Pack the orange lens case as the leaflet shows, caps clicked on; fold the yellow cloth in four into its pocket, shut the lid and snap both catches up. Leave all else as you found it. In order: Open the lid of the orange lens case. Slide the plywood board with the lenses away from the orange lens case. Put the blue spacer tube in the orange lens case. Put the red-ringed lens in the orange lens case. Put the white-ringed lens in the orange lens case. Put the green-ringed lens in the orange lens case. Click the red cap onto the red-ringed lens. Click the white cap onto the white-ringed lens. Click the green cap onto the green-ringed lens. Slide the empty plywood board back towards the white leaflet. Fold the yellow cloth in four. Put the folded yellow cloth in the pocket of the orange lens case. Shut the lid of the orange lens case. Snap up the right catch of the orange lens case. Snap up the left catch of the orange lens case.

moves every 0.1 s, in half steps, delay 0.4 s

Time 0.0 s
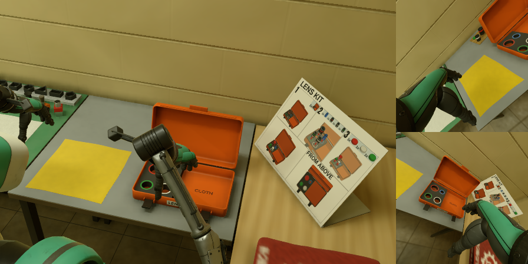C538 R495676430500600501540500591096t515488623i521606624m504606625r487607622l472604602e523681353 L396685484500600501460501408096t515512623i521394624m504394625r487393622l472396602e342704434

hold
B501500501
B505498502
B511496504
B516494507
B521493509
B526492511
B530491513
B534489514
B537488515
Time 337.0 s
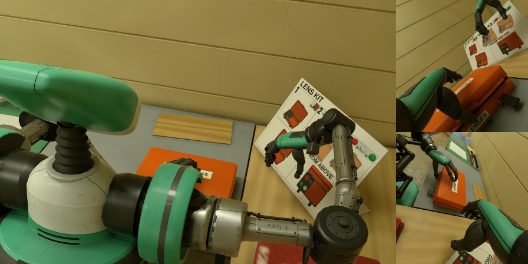C538 R573693462500600500419500559070t514504624i521589625m504589625r487590621l472591609e575654371 L506718468541577550451564441096t518508623i521398625m504393626r487393622l472395602e409672480

Lt499502501
Lt498504501
hold
hold
L502498470
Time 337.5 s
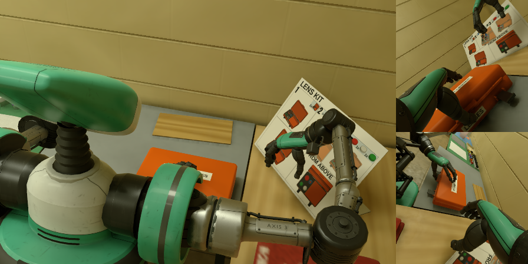C538 R573693462500600500419500559070t514504624i521589625m504589625r487590621l472591609e575655371 L506720468541576550452564441096t517508622i521397625m504393626r487393622l472395602e408678479

L512498443500502500500e523542479
L534498435502508499500
L558498445501514498500
L577496457503520495500
L582500468503522497500
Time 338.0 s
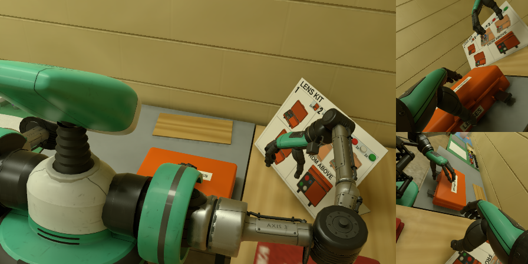C538 R573693462500600500419500559070t514504624i521589625m504589625r487590621l472591608e575655371 L506720464541576550451564441096t515512623i521397625m504393626r487393622l472395602e409678478

L562518483501518498500e522526480
L537534498501510498500e497542480
L516530512e486536487
L508510521499502498500e484518496
L505490519
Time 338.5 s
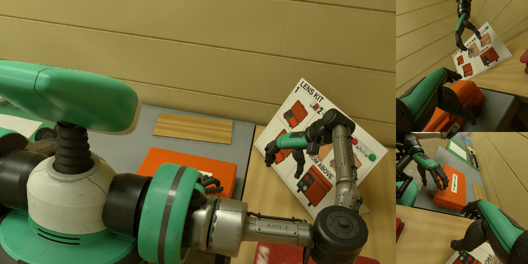C538 R573693462500600500419500559070t514504624i521589625m504589625r487590621l472591609e575654371 L524720452549575545445566450096t515512623i521397625m504393626r487393622l472395602e420685472

L505476517
L506468521
L505472528
L506480531
L506490531t496494502
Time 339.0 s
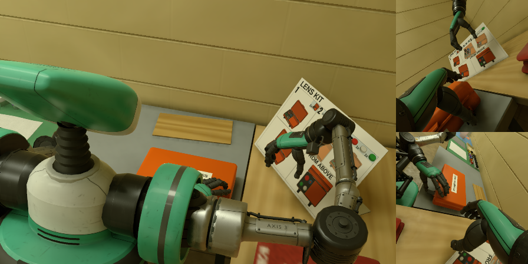C538 R573693462500600500419500559070t514504624i521589625m504589625r487590621l472591609e575655371 L527723456551574544444567452096t516514622i521397625m504393626r487393622l472395602e419692470

L506496523
Lt499499500
hold
hold
L498500501
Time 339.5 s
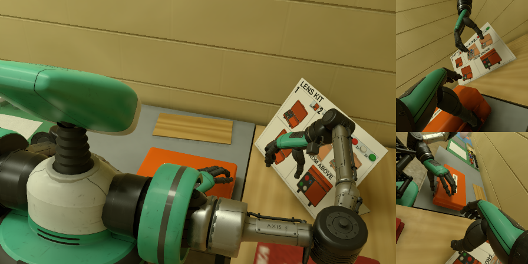C538 R573693462500600500419500559070t514504624i521589625m504589625r487590621l472591609e575655371 L529718462551574543444567451096t515512623i521397625m504393626r487393622l472395602e417688472

hold
hold
hold
hold
Lt500499500
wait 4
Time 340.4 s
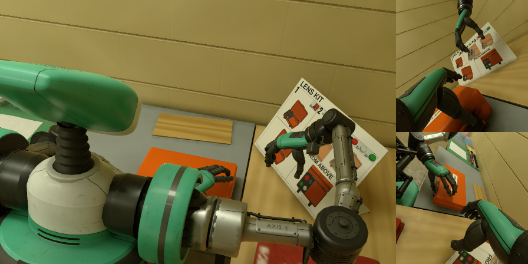C538 R573693462500600500419500559070t514504624i521589625m504589625r487590621l472591609e575655371 L529718462551574544444567451096t516511623i521397625m504393626r487393622l472395602e417688472

Lt499498500
hold
Lt499497500
Lt500497501
hold
Lt499497501
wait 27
L476500473e494500502
L446500452t498498500e480504503
L416502466t499502500e450502513
L396504497t500504500e419496522
L386504516t501504500e398486523
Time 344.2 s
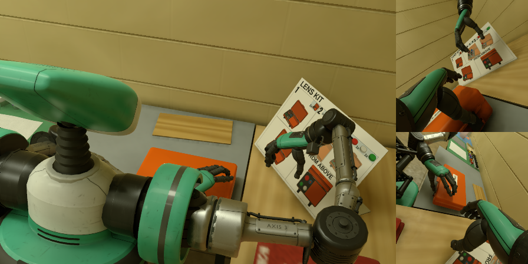C538 R573693462500600500419500559070t514504624i521589625m504589625r487590621l472591609e575655371 L528718462551574544444567451096t516509623i521396625m504393626r487393622l472395602e417688472

L384504523e389478517
L386504524e383472511
L390508523e384472500
L415526523e407480492
L446540523
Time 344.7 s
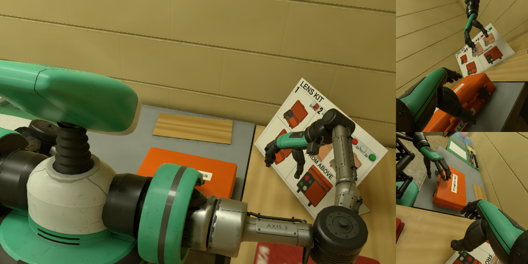C538 R573693462500600500419500559070t514504624i521589625m504589625r487590621l472591608e575655371 L505718458551574544444567452096t515512623i521396625m504393626r487393622l472395602e401687476

L477534523
L497514521
L505490519
L505474517
L504468522
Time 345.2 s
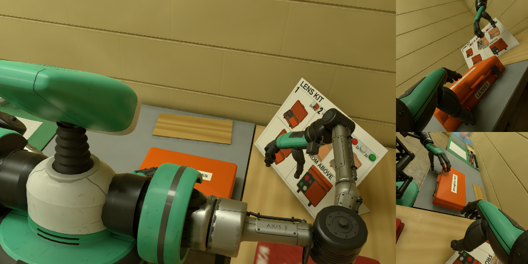C538 R573693462500600500419500559070t514504624i521589625m504589625r487590621l472591609e575655371 L483724464551574544444567452096t515512623i521396625m504393626r487393622l472395602e376682476

L505470528t498497501e496472507
L508478531t497495502
L508488529
L505494517t499499501
hold
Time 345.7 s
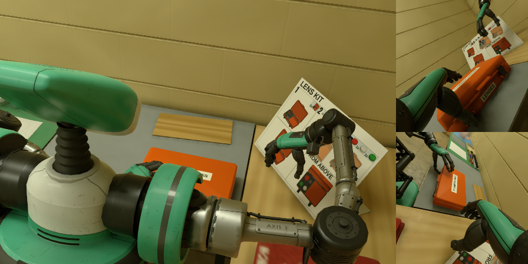C538 R573693462500600500419500559070t514504624i521589625m504589625r487590621l472591609e575655371 L484719469551574544444567451096t517515622i521396625m504393626r487393622l472395602e373678476

hold
hold
L495472497499500502500
L489444499497498503500e487464506
L480434524492496510500e472440503
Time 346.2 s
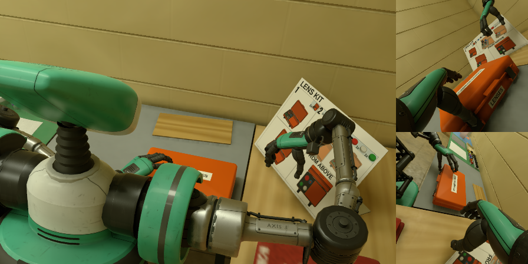C538 R573693462500600500419500559070t514504624i521589625m504589625r487590621l472591609e575655371 L485718473551574544444567452096t515513623i521396625m504393626r487393622l472395602e373675477

L473440555486496518500e456422497
L468444575481494522500e449416489
L467444579480494520500e452418482
L467444579480494520500
L468446575480494520500
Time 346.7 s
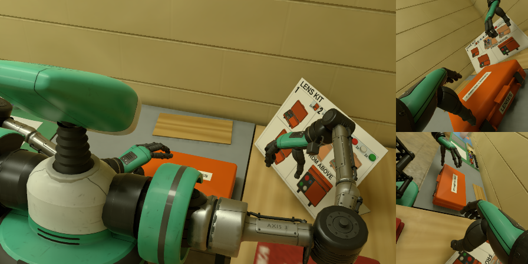C538 R573693462500600500419500559070t514504624i521589625m504589625r487590621l472591609e575655371 L481706478544580540440560447096t515512623i521396625m504394626r487393622l472395602e367664477

L472454565482494519500
L479464551487494514500
L487478530492496508500
hold
hold
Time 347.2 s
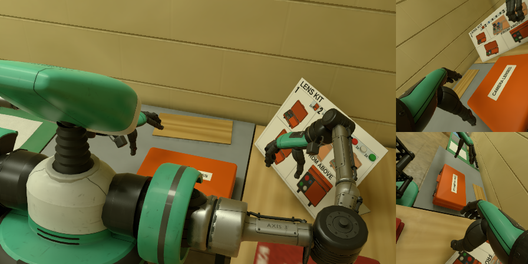C538 R573693462500600500419500559070t514504624i521589625m504589625r487590621l472591609e575654371 L472693497527592527435539435096t515512623i521396625m504394626r487393622l472395602e358646472

hold
hold
hold
hold
hold
